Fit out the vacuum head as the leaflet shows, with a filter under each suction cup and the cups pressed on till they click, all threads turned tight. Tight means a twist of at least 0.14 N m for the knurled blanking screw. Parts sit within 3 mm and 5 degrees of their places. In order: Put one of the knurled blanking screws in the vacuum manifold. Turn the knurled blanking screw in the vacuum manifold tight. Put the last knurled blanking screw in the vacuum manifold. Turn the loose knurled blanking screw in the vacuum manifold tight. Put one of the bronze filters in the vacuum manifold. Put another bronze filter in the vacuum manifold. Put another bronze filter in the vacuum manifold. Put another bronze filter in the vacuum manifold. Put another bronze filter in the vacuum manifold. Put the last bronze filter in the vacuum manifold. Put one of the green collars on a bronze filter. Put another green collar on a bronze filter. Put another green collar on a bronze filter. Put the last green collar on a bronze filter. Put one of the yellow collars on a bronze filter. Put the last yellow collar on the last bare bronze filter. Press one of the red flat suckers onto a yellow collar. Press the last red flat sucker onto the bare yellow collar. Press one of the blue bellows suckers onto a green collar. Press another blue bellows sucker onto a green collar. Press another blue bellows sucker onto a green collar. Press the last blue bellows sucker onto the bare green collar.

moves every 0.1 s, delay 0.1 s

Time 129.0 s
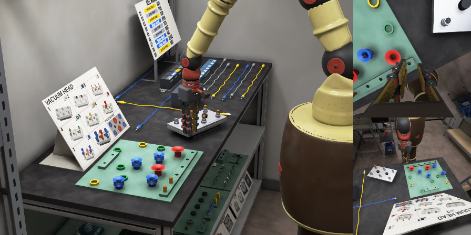C523 R514725734501600501573499568026e562568698

R485502446499498501500
R486503445499498500500
R485503445499498500500
R484503446
R484503446499499501500
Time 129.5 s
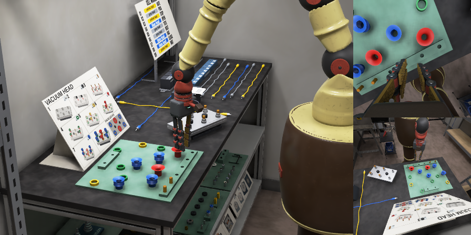C523 R506727706501600501571499570026e556568683

R485504446499498501500
R486505447
R487507453499498500500
R489509461
R493511475
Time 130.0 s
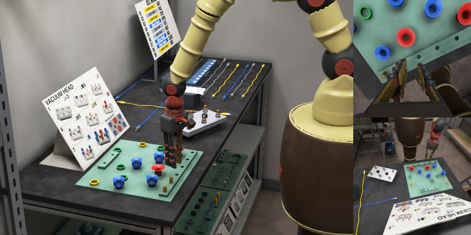C523 R499731680501600501569499572026e549571669

R497511488
R500507497
hold
hold
hold
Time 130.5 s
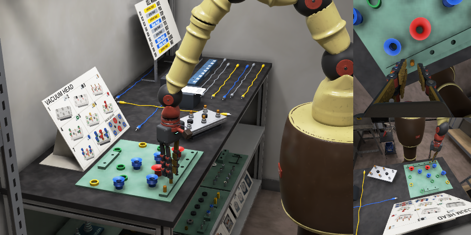C523 R497735675501600500569499572026e548573667

hold
hold
R501499501
R501499502
R501499502
hold
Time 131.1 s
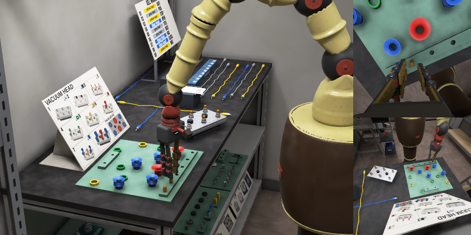C523 R497735676501600500569500572026e547574667

hold
R501503500
R501507501
R501509501
R501508501500500500474
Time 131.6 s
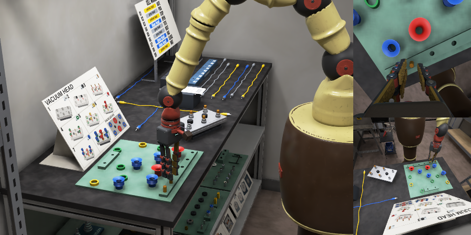C523 R497737676501600500569500572026e547575668

R501506500
R501504500
hold
hold
hold
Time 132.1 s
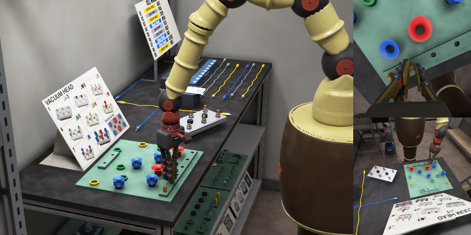C523 R497740676501600500569499572010e545578668

R501499500
hold
hold
R501489500
R501479501
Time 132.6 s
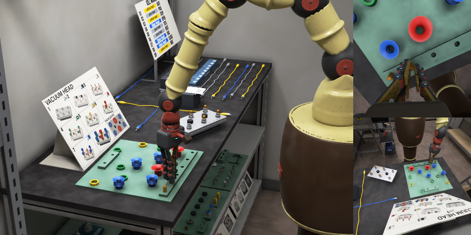C523 R497739676501600500569499572009e546577668

R501468507
R503466516
R503470533500500500500
R504478548
R503485558
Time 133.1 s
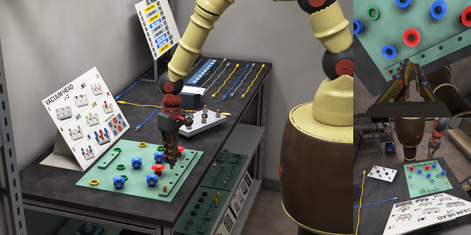C523 R498725688500600500569500572009e553567674

R503490561
R504494561
R504495561
R504494560
R504494560
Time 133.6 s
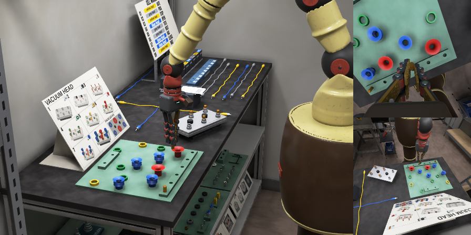C523 R499722719500600499569500572009e556569691

R504494560
R504494559
R504495559
R503494559
R504494559
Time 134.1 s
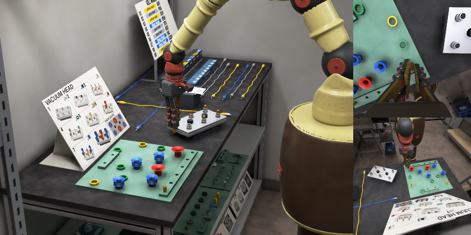C523 R500720747501600499569500572009e558573703

R504494559
R504495559
R504496558
R503499553
R503503545
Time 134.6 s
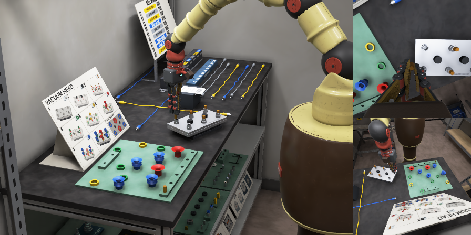C523 R502719780501600499569500572009e561584722

R502507529
R502509514
R501508503
R501504499
R501501498
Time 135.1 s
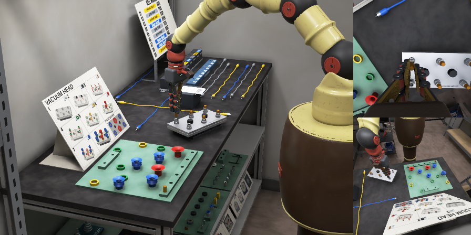C523 R502724788501600500569500572009e560591726

R501500499
hold
hold
hold
hold
hold
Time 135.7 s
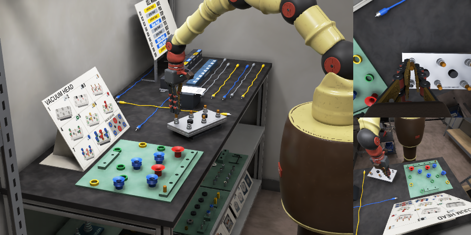C523 R502724788500600500569500572009e560591727

hold
R502497497
hold
hold
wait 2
R501499500
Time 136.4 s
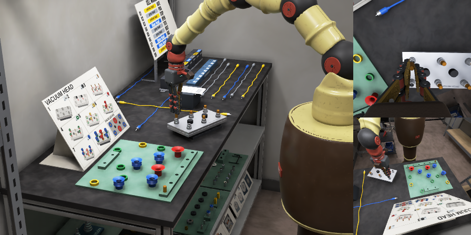C523 R502724788501600500569500572009e560591726

R501500500
R501502500
R501503500
R501505499
R501506499
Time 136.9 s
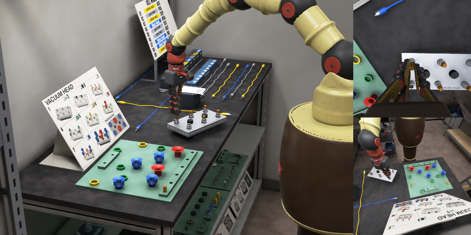C523 R502726789501600500569500572009e560593727

hold
hold
hold
hold
R501502498
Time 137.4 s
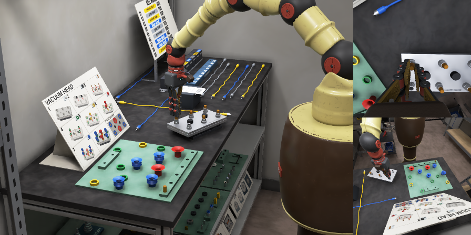C523 R502727789500600500569500572009e560594727

R501506498500500500514
R501507498
R501504499
hold
hold
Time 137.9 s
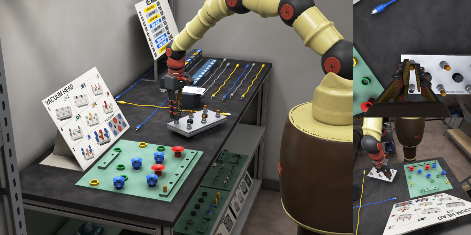C523 R502731788501600500569500572019e559596728

hold
hold
hold
R501489498
R501480495
R500474483
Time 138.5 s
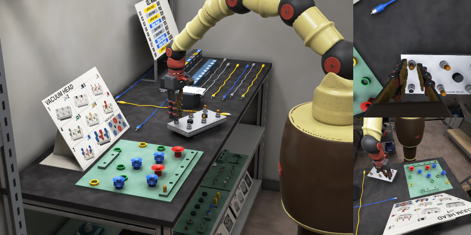C523 R502729788501600500569500572023e560593727

R499478467500499500503
R497485452
R496493444500498500500
R496500440
R496502440
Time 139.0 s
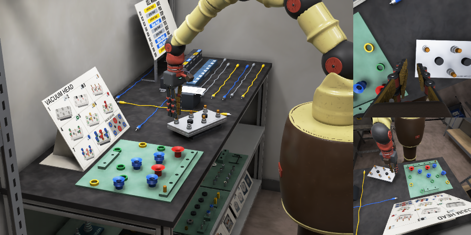C523 R500721768500600501567499574024e559580714

R497503441499499500500
R497502441499498500500
R496502440
R496503440499498500500
R496503440
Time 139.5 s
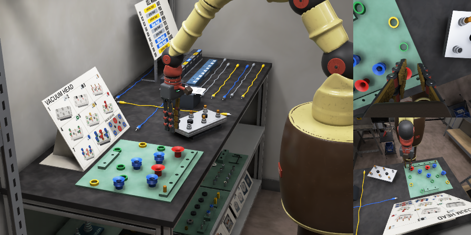C523 R498724738500600501566499575026e556574699

R496503440
R496503441500499500500
R497503441499498500500
R496502441499498500500
R496503440499498500500
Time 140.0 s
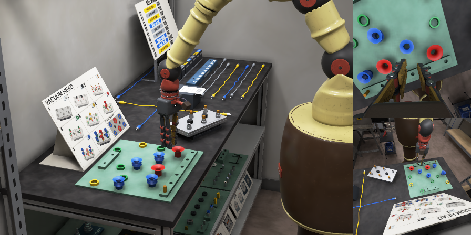C523 R495726708500600501564499577026e552571683

R497504440
R496503440499499500500
R496503441499499501500
R496505442499498500500
R498507447
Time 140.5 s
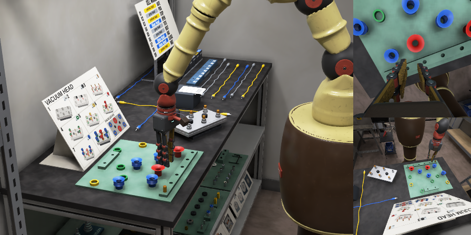C523 R493729678500600501562499578026e549571666

R497509455499499500500
R499512471
R499512486
R500507496
hold
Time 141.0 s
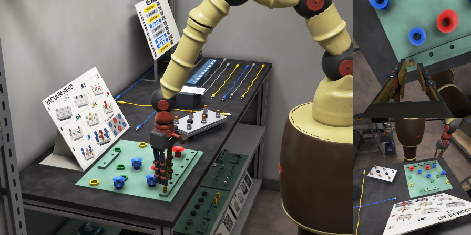C523 R492734661501600501561499579026e546574658

R501498501
hold
hold
hold
R500499502
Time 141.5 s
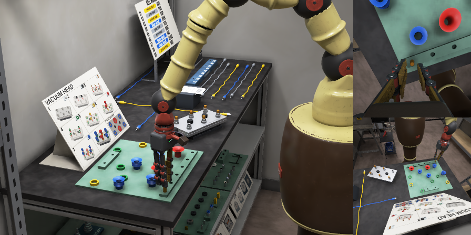C523 R492735661501600500561499579026e545575658

R500499503
R501499503
hold
hold
hold
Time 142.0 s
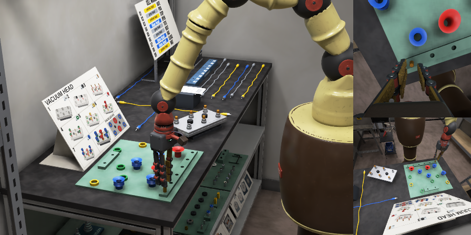C523 R491735661501600500561500579026e545575658

R501502501
R501506501
R502509501
R502509500500500500474
R502507500
R501504500
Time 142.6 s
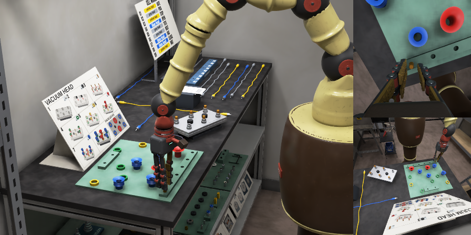C523 R492739661501600500561499579026e543578658

hold
R501499501
hold
hold
hold
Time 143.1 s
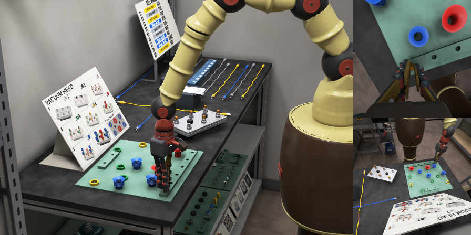C523 R492740661501600500561499579010e543579658

R501490501
R501480501
R502470505
R504468512
R506470527
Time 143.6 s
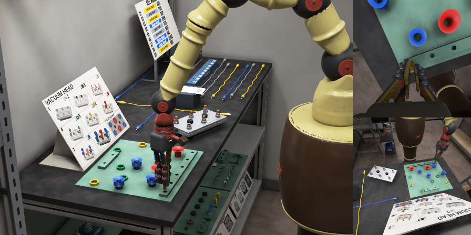C523 R492732663500600500561500579009e548571659

R510475542
R512483553
R512489556
R513494557
R512495556
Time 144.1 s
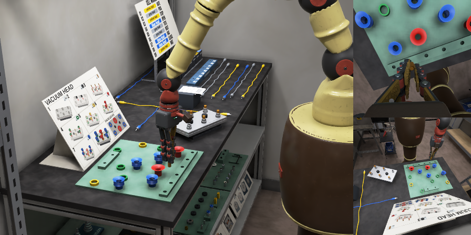C523 R497723685500600499561500579009e554566674

R513495556
R513495556
R513495556
R512495556501499500500
R512495556
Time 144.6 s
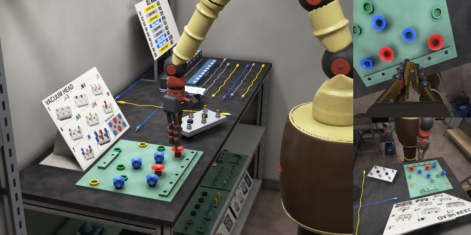C523 R502721711501600499561500579009e558566687

R512495555
R513495554
R512494555
R513495554
R512495555
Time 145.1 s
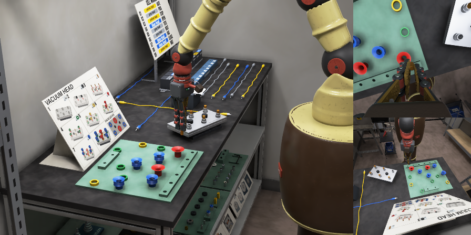C523 R508719743500600499560501580009e563569705

R512496555
R512496554
R511500548
R510503540
R507508525
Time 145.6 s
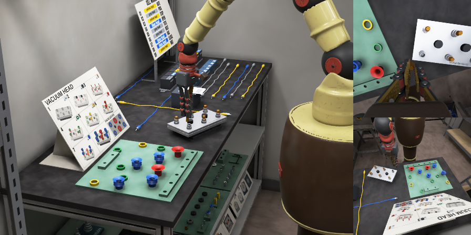C523 R514719770500600499560501580009e567576718

R503509512
R501508502
R501505499
hold
R501499499
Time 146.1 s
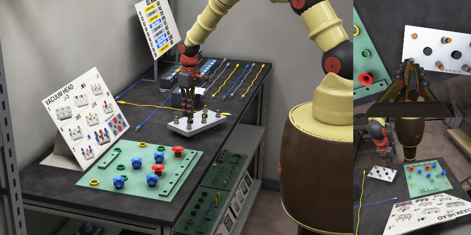C523 R515723775501600500560500580009e566579721

hold
R501499499
hold
hold
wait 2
R501497498
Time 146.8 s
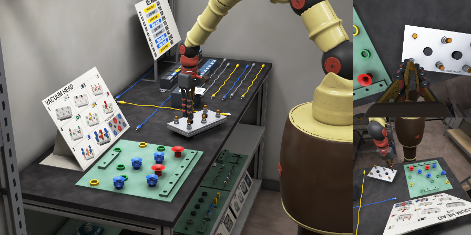C523 R515724775501600500560500580009e566579721

R501497497
hold
R502498498
hold
hold
R501499499
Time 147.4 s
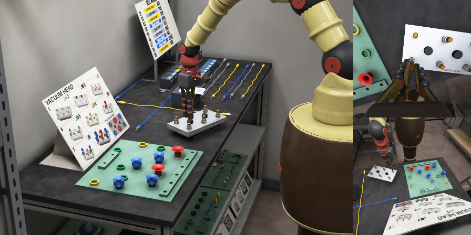C523 R515723775500600500560500580009e566579720

R502501498
R502503498
R501504499
R501505499
R501506499
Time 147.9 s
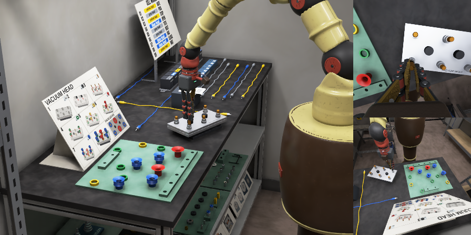C523 R515726774501600500560500580009e566581721

R501504499
hold
hold
hold
R502501499
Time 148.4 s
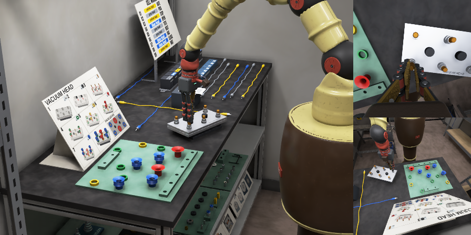C523 R515727774500600500560500580009e566582721

R502505499500500500514
R502507499
R502506498
hold
hold
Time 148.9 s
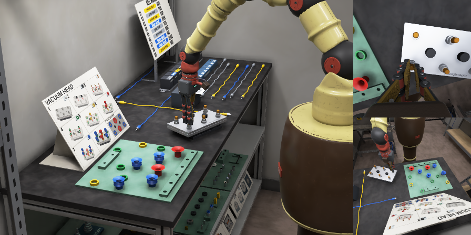C523 R515731774500600500560500580014e565584722

hold
hold
hold
hold
hold
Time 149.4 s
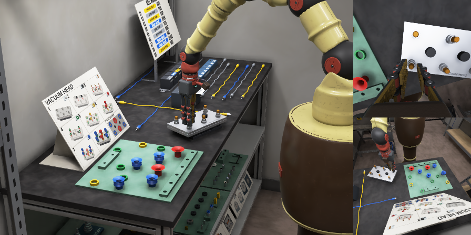C523 R516731774500600500560500580023e565584722

hold
R500488499
R498480497
R489478488
R481487476500500500523
R469499467
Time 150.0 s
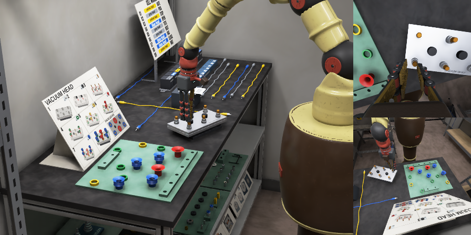C523 R513725771500600500560500580023e565580720

R462510461
R460518458
R461519460
R467521464
R473520470
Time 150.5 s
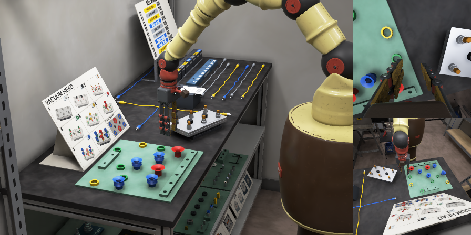C523 R492733751501600500561499580046e551587709

R483518480
R492515489
R499509496
hold
hold
